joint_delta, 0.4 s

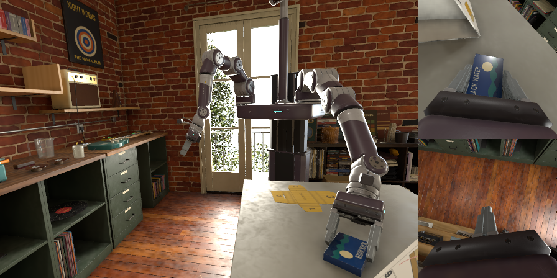R joints 0 46 26 99 -128 23 -15, 508 -255 980, 40 -31 -86, -62 -79 0, 0. L joints 36 97 11 32 95 29 58, 643 474 883, 77 -4 -64, -5 -100 0, 68. Torso joints 883. Base. Camera 1163 549 1211, -71 -68 -16, -68 73 -4

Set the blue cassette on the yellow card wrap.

R500500501500499500501501 L502441548525527509465491 B500500500
